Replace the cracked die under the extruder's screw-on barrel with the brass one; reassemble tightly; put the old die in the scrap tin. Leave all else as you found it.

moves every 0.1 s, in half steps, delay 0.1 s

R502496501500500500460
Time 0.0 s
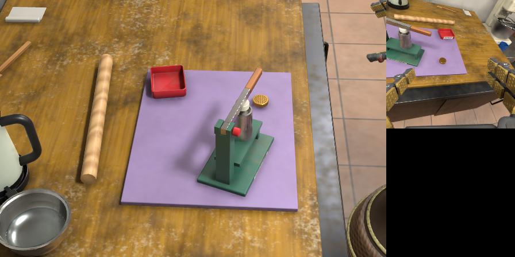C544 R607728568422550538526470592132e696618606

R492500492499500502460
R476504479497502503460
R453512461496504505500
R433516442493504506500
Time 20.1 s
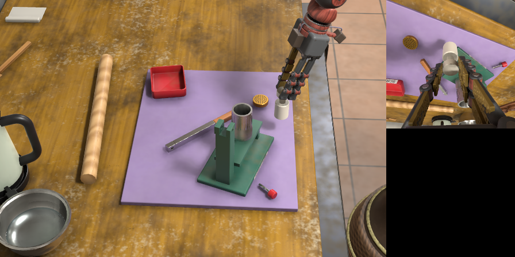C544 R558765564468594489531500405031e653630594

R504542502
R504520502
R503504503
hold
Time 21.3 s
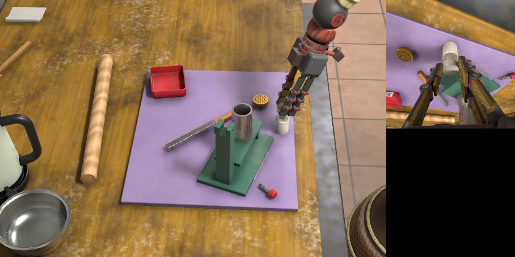C544 R559779565468594490529500404031e647634592

hold
hold
hold
R503496503
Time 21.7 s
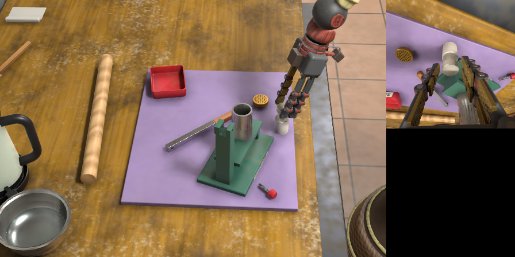C544 R559780565468594490529500404045e647635592

hold
hold
hold
R502474501
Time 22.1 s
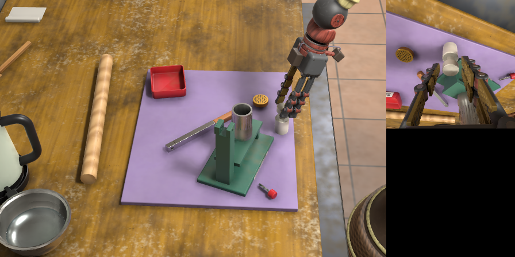C544 R559780565468594490529500404045e647635592

R502452501500502500521
R495430496500512496500
R487424490498522488500
R473432482499528487500
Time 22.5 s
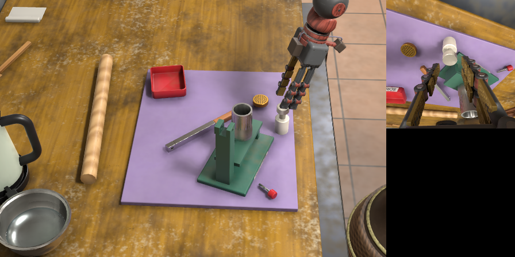C544 R559769564470595492524499403045e651631593

R464450477500530485500
R456462471500532485500
R452464469498534484500
R447468465498534484500
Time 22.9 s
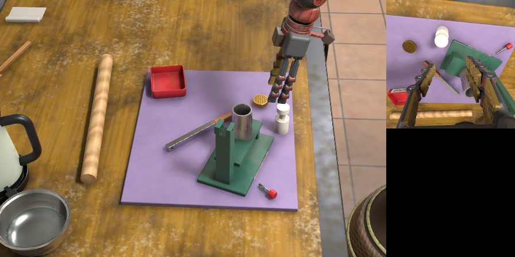C544 R550760559479598497501497400066e647631590

R444468462498534484500
R447474461498534484500
R450480464499534487500
R456488471499532487500
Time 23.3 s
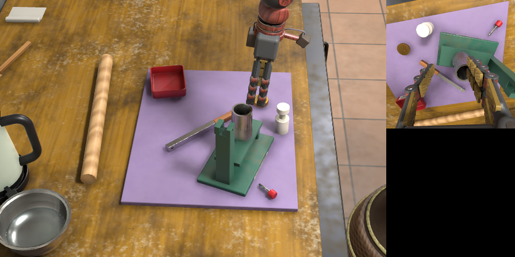C544 R538754551491600500476498403066e635638585

R461494473498528488500
R472508480498524490500
R481518488499518493500
R493514497500510496500
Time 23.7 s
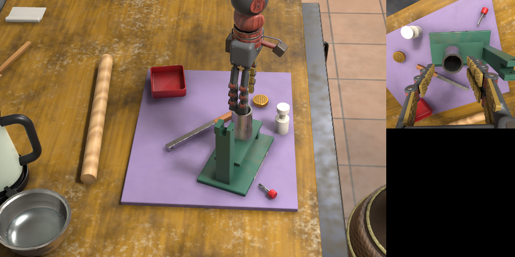C544 R530755545500600501457501410066e624647580

R500500500
hold
hold
hold
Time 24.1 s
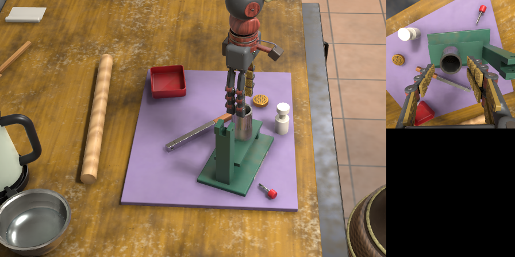C544 R529756545501600501454501411066e621649579

hold
R500498500
R502498501
hold
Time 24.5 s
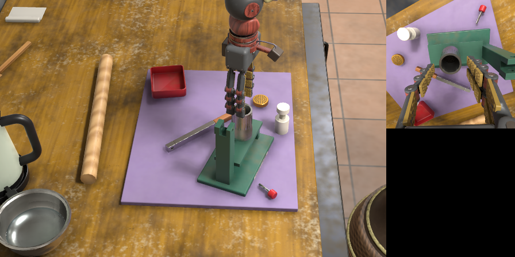C544 R529757544501600501454501411066e621650579

hold
hold
R503510503
R503524503
R504534502
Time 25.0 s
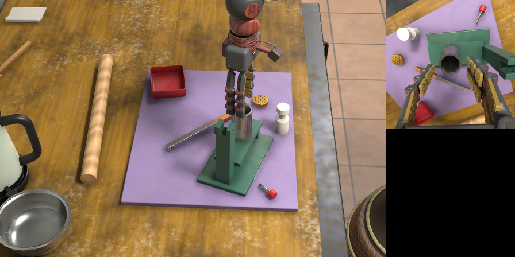C544 R529757544501600501454501411066e621650579

R502530501497500501500
R504526502
R503520503499500502473
R503512503
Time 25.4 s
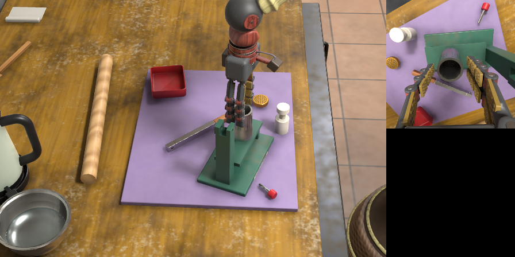C544 R529765544501600500454500411066e619652579

hold
hold
R504496502
hold
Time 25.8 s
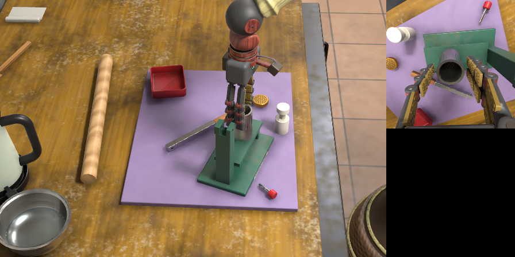C544 R529767545501600500454500411063e619653578

hold
hold
hold
R502496501500472500500
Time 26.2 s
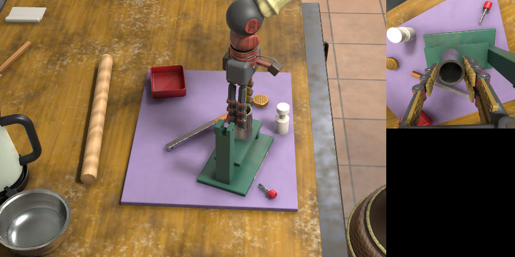C544 R529767545501600500454500411049e619653578

R501498503500442500500
R501498503500414500500
R501498503500398500500
R501498503498390499500
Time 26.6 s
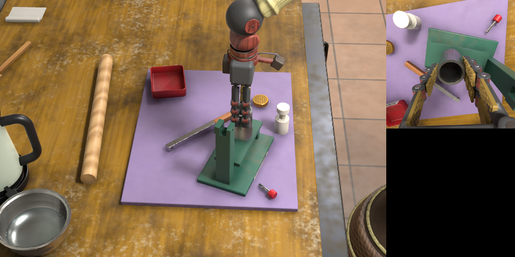C544 R529767545501600500489500401049e619653578

R501498503498388499500
R501498503498388499500
R501498503497388501500
R501498503498388499500
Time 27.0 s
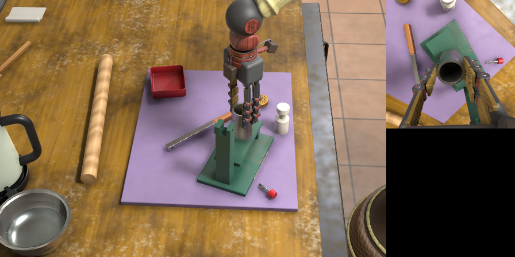C544 R529767545501600501557500418049e618654578

R499498502498388499500
R499498502498388499500
R500498500498388499500
R500498500498388499500
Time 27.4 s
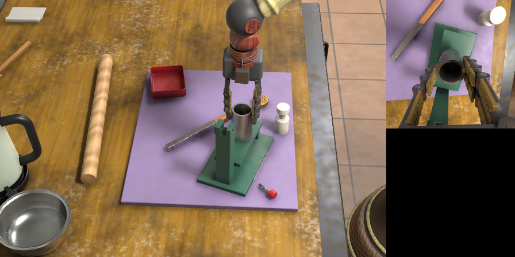C544 R529767545501600500600499496049e618654578

R500498500498388499500
R500498500500390500500
R502498501500390500500
R502498501499388502500
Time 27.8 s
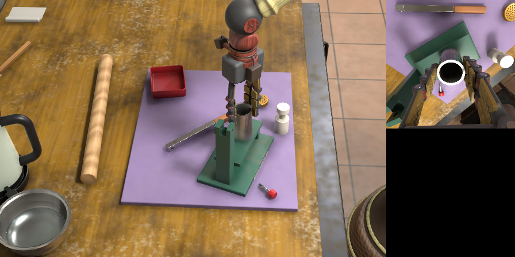C544 R529767545501600500572499570049e618654578

R502498501499390502500
R502498501499406502500
R502498501499428502511
R502498501497462501500
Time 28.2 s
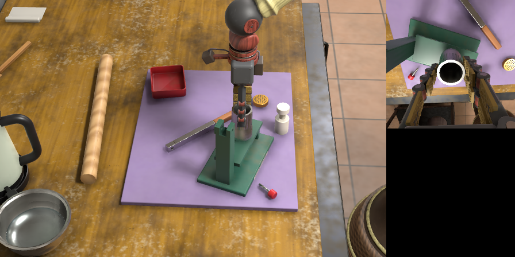C544 R529767544501600500503500600049e618654578

R502498501497490501500
R502498501499504502500
R502498501498512499500
R504496502498528499500
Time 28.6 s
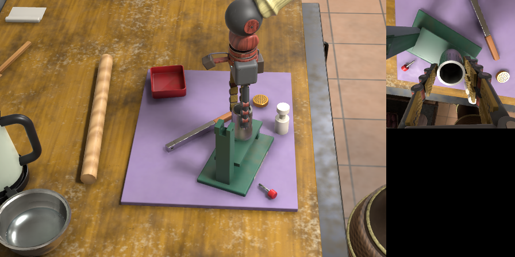C544 R529767544501600500487500599055e618654578

R503494503500550500500
R503494503500578500500
R503496503500600500500
R503496503502610501500
